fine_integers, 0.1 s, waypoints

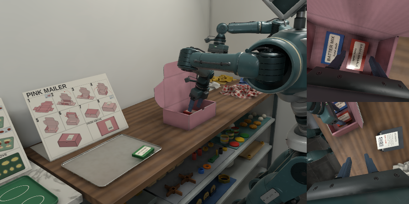R 518 -284 1019, 5 24 -97, 97 -23 0, 39. L 508 -52 836, 34 -1 -94, -3 -100 0, 71. Base. Camera -240 1124 1340, 63 -71 -32, -76 -65 -4
51849,-28400,101940,-23289,-18399,-2914,3923,50789,-5204,83564,30877,-507,5364,7093,0,0,0

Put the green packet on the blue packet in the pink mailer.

51799,-28330,101943,-23291,-18403,-2918,3923,50809,-5167,86474,30883,-587,5362,7093,-46,-67,-10
